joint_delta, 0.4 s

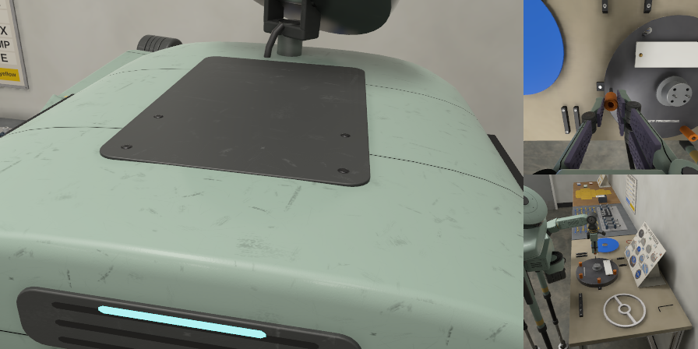R joints -110 106 67 118 64 102 -14, 486 277 116, 0 0 -100, -1 -100 0, 20. Torso joints 602. Base. Camera -399 -59 589, 88 13 -45, 17 -98 4

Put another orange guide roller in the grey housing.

R500497504503504497498494 B500500500
